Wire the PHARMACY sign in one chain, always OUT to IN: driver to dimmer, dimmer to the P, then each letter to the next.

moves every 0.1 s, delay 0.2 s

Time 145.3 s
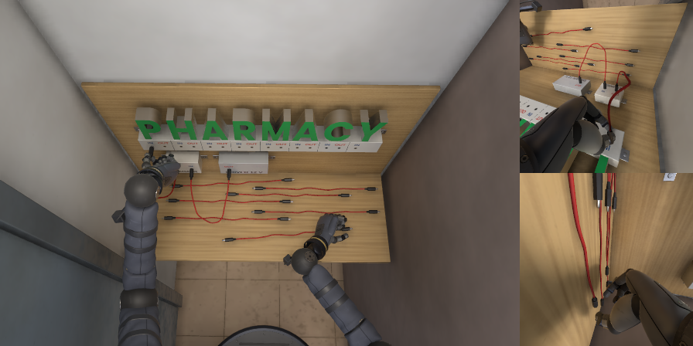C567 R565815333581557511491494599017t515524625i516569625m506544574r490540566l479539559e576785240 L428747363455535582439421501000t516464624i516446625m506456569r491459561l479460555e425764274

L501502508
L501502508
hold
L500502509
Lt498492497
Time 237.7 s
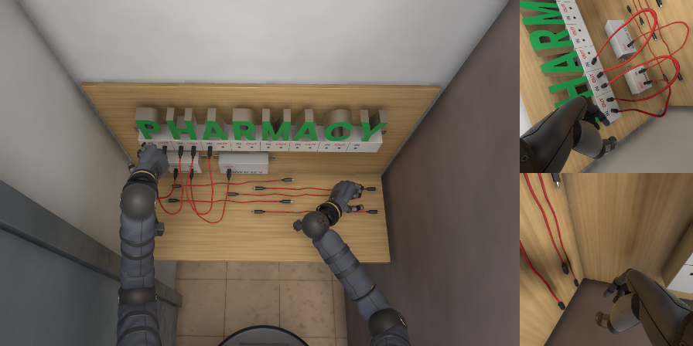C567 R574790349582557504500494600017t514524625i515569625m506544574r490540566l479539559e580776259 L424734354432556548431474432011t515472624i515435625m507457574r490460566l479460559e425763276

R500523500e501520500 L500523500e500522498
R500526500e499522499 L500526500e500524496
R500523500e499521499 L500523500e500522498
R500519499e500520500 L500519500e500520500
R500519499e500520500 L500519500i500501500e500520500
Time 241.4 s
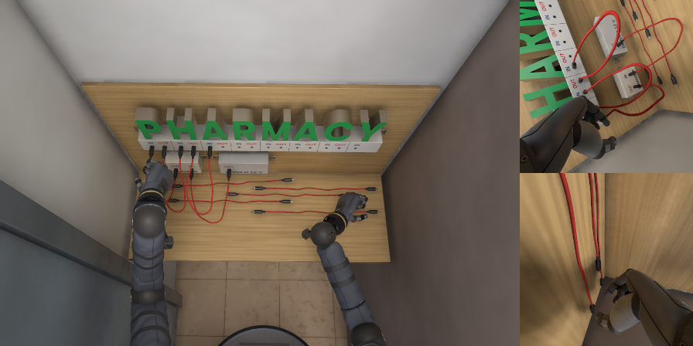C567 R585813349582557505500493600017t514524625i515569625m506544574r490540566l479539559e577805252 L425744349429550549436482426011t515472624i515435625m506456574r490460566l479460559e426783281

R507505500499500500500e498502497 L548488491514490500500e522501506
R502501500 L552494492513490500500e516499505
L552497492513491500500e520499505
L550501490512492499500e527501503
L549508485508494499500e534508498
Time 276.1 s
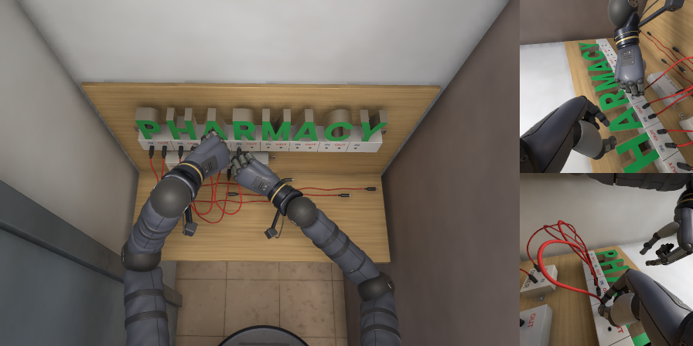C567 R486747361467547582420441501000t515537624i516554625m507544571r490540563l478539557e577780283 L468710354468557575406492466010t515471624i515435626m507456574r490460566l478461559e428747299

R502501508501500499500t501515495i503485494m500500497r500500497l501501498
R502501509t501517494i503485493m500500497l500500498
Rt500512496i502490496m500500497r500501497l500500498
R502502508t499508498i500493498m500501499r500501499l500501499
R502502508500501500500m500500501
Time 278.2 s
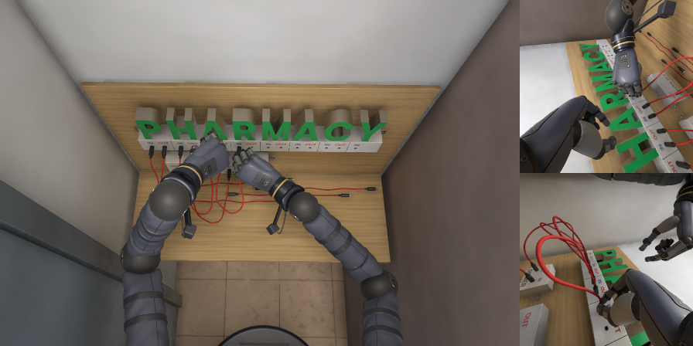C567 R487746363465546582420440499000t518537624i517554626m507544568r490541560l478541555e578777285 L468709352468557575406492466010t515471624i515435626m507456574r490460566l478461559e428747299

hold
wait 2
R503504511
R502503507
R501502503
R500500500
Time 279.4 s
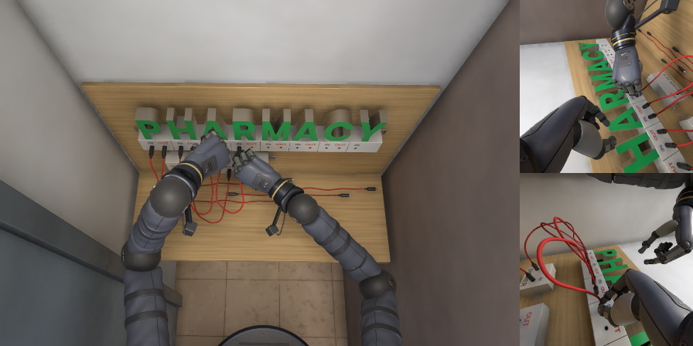C567 R486746362467546582419441501000t515538624i516553626m507544567r490541560l479541554e577778284 L468710354468557575406492466010t515471624i515435626m507456574r490460566l478461559e428747299

Rt500506498l500500499
R499500499l501500500
Rr500500501l501500501
Re493506497
Re481515493
Re472520490
Rt501508498i501492497e467520488
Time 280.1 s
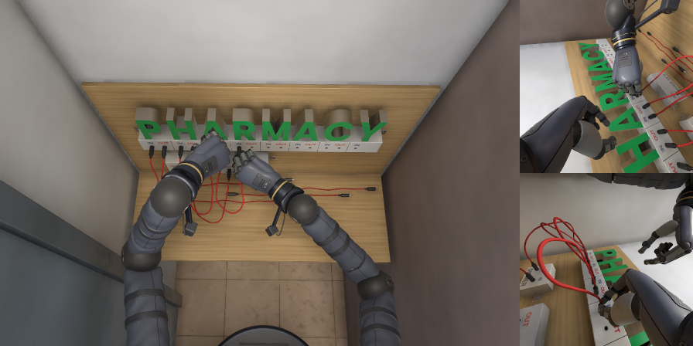C567 R486746362467546582419441501000t515538624i517553626m507544566r490542559l479541554e573781283 L468710354468557575406492466010t515471624i515435626m507456574r490460566l478461559e428747299

Rt501509498i501491497r500500499l500500499e464518487
Rt501510497i501490496m500501499r500500498l500501498e462515487
Rt501509497i501492497e463512487
Rt502510497i502491497
Rt501509497i501492497e491502497
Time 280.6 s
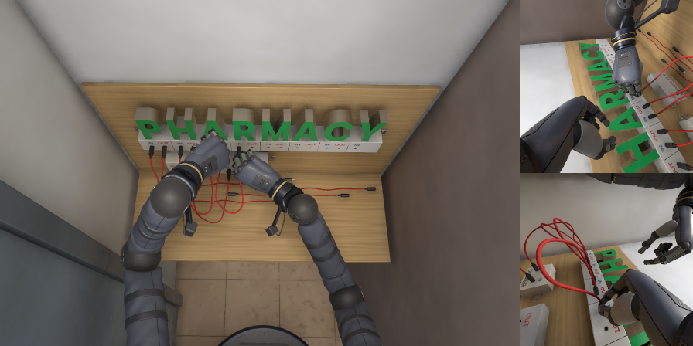C567 R486746362467546582419441500000t514538624i516553626m507545565r490542558l478541552e555790276 L468710354468557575406492466010t515471624i515435626m507456574r490460566l478461559e428747299

Rt501508498m500499501r500500501l501499501
hold
Rt501507498i501493498
Rt501506498i501494498
Rl500500501 Le509505501
Le518509502
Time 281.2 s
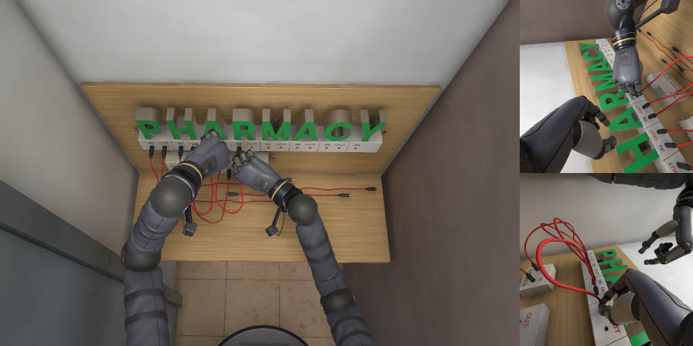C567 R486746362467546582419441501000t514538624i516553626m507544566r490542559l479540553e553791276 L468710354468557575406492466010t515471624i515435626m507456574r490460566l478461559e428747299

Rm500500501 Le518507502
hold
hold
Rr500499501
Rt501504499i500496499m500500501l501500501
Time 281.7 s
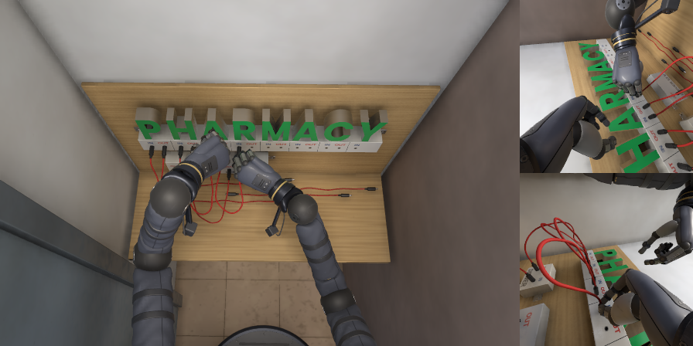C567 R486746362467546582419441501000t514538624i516553626m507544567r490542559l478540554e553790276 L468710354468557575406492466010t515471624i515435626m507456574r490460566l478461559e434750299

Rt501497500i500505500m500500504r500498503l500500502e507498503
R500499500t501489500i499513500m499500506r500498504
R501497499t501488500i499515500m499500506r500498504l501498503e511497505
R504493494t500489500m500499503l501498503e517496506
R508490487t500495500i499506500m500500502r500500502l501499503e523495505
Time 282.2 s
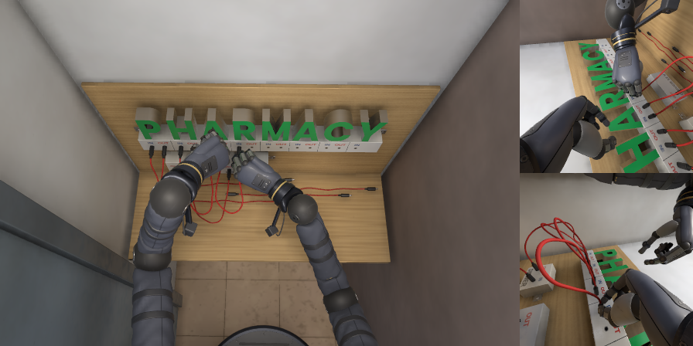C567 R486746362467546582419441501004t515532624i516560626m506544572r490540562l478540556e556790277 L468710354468557575406492466010t515471624i515435626m507456574r490460566l478461559e434750299

R511489475500501500500e528497502
R513493467499503499500r500501501e534498499
R521506476497508497500r500501501l500500501e538498497
R530519492495513496500e532502492
R535527503495516495500e519509487
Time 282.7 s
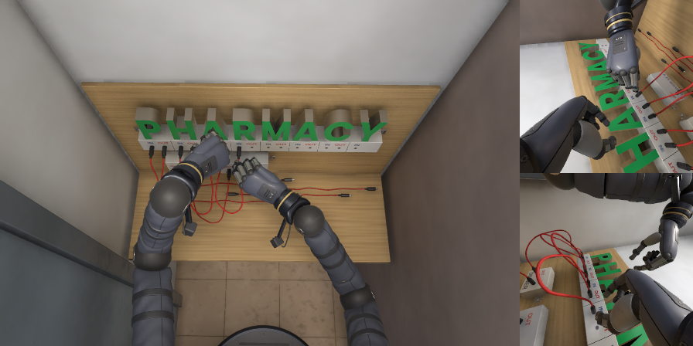C567 R492742351470547583419442504016t515525624i515569626m506544574r490540565l479539559e572788277 L468710354468557575406492466010t515471624i515435626m507456574r490460566l478461559e434750299

R535528507495517495500e509512485
R535527508495517495500e505512485
R535527507495517495500
R535527507495517495500
R535528508495516495500
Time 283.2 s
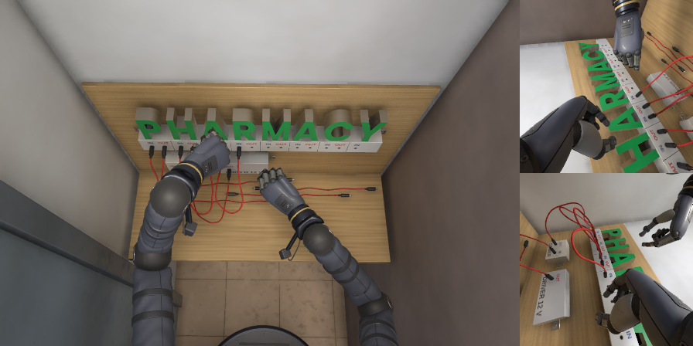C567 R512756353500556583420451534016t515525624i515569626m506544574r490540566l479539559e578794269 L468710354468557575406492466010t515471624i515435626m507456574r490460566l478461559e434750299

R535528509495516495500
R535528509495517495500
R535527508495517495500
R535528508495517495500
R535528509495517495500
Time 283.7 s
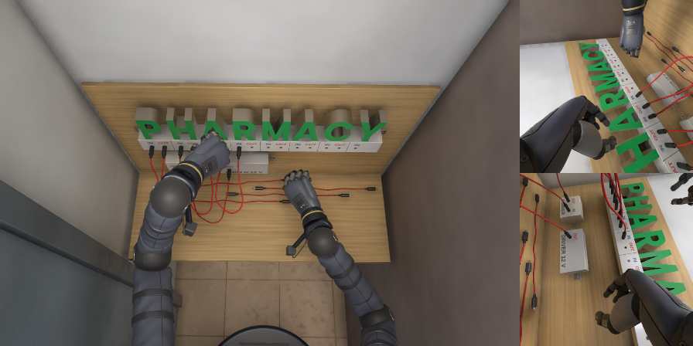C567 R532772357530563572431462561016t515525624i515569626m506544574r490540566l479539559e580798263 L468710354468557575406492466010t515471624i515435626m507456574r490460566l478461559e434750299

R535528509495516494500
R535527509495516495500
R536528509495517495500
R535528509496517495500
R535528510496516495500
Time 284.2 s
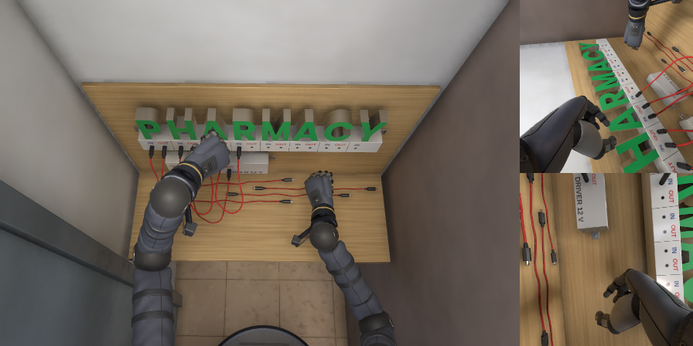C567 R553787361555565553451474583016t515525624i515569626m506544574r490540566l479539559e579800260 L468710354468557575406492466010t515471624i515435626m507456574r490460566l478461559e434750299

R536528510495516495500
R536528510495516495500
R536528509495516495500e502493510
R535527509495516495500e502492512
R533524509496515495500e498493512
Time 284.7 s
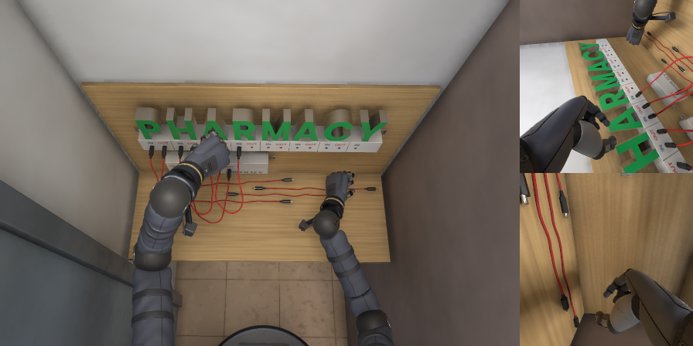C567 R573803366574562527477486596016t515525624i515569626m506544574r490540566l479539559e578799263 L468710354468557575406492466010t515471624i515435626m507456574r490460566l478461559e434750299

R527521507497512496500e495494511
R520515505498509497500
R513510503499506498500
R506505502499503499500
hold
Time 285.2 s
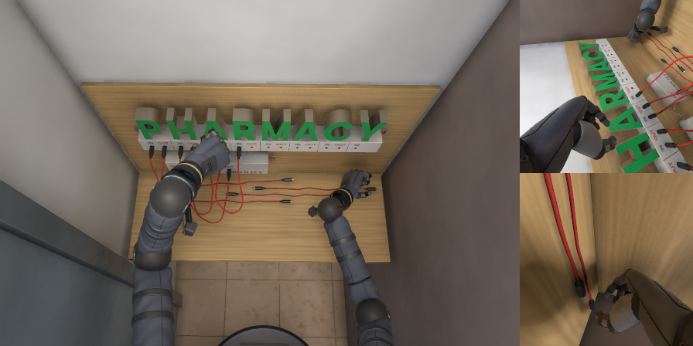C567 R588814369582557505499493600016t515525624i515569626m506544574r490540566l479539559e576796268 L468710354468557575406492466010t515471624i515435626m507456574r490460566l478461559e434750299

R500500500
hold
R500501499t500504500i500495500
R501506499t500505500i500494500
R501511500t500505500i500494500
R501512500500499500500t500505500i501493500
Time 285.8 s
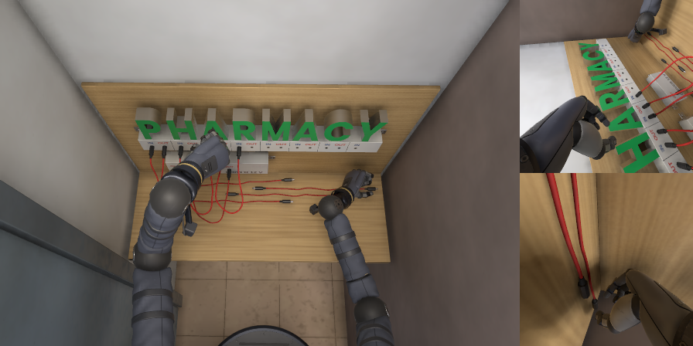C567 R589816369582557503500494600012t515528624i515566626m506544574r490540566l479539559e576796268 L468710354468557575406492466010t515471624i515435626m507456574r490460566l478461559e434750299

R500509499t500504500i501493500
R500505499t500504500i501493500
Rt501504500i500493500
Rt502505500i501492499
Rt502504500i501495499
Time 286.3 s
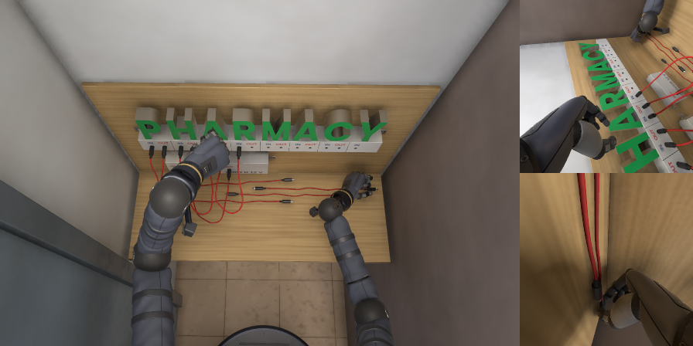C567 R589819369582557504499494600003t513532625i516558627m506544574r490540566l479539559e576796267 L468710353468557575406492466010t515471624i515435626m507456574r490460566l478461559e434750299

Rt502506498i501492497m500500499
Rt503511496i502487495m500500497r500500497l500501498
Rt503515495i503484494l501500497
Rt503514496i503484494m500500497r500500497
Rm500500497r500500497l501501498
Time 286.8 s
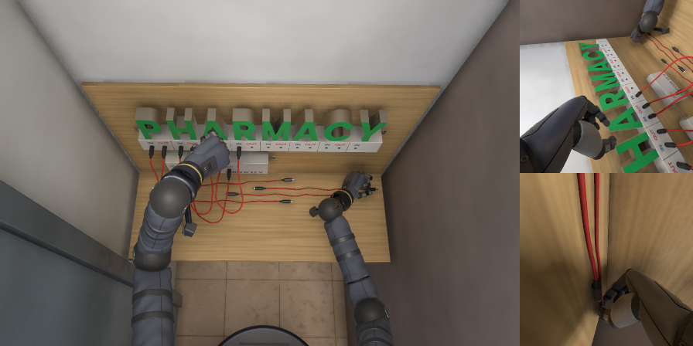C567 R589819369582557504499494600001t514534624i516556626m506544572r490540564l479539558e576796267 L468710354468557575406492466010t515471624i515435626m507456574r490460566l478461559e434750299

Rm500500497r500500497l501500498
R500501499t502515495i503481493m500500497l500500498 L502501501t500504500i500496499
R500496499499501502500t503518494i504479492m500500497r500500497l500500498 L509505501501499499500e499503499
R501489500499501505500i504479491m500500497l500500498 L519512502501497498500i500496500e496505498
R501487501500501509500t503513496i503485494m500500497r500501497l500501498 L530519503502494497500e496505498
R501490500500503513500t502509497i502490496m500500497l500501498 L538525504503492496500e498507498
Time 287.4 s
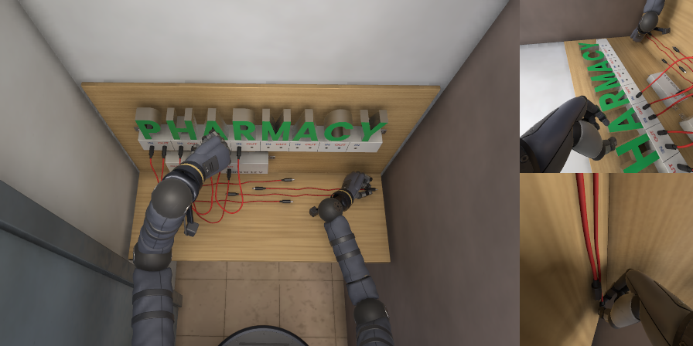C567 R589818369581559503500494600000t514534624i516555626m506544567r490540560l479540554e576796268 L470712354467557575407493465015t515474624i515432625m507456574r490460566l478461559e434751299

R501493500499504516500i502490497m500500497 L543530505503492496500e499504499
R500494501499503517500m500501498r500501499l500501499e506494506 L543532506503492496500e504503500
R501494500499503517500l500501499e512492506 L541535506503491495500e506502500
R502493500499503517500e509493505 L539538506503491495500e506500501
R501494500499503516500r499501499 L534541506503491496500e513506500
